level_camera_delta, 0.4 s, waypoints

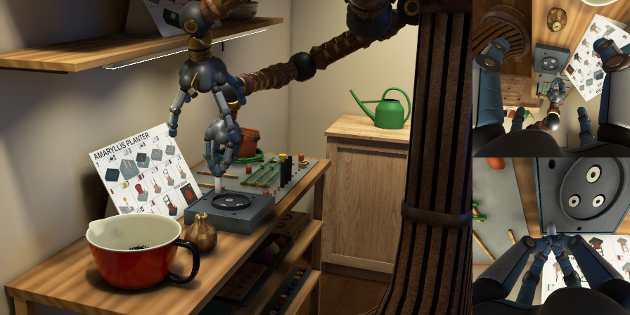R -56 645 1996, -16 99 5, -92 -13 -38, 0, tips 0 -7 179, 9 1 179, 0 12 180, -9 1 179. L -74 376 1638, 8 92 39, -82 28 -50, 195, tips 0 110 179, 110 0 179, 0 -110 179, -110 0 179. Base. Camera 775, 0 29 96, 100 0 0

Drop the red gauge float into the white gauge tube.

R500500500500500500502t500499500i501500500m500501500r499500500 L500500500t500499501i500500500m500500500r500500500 B500500500
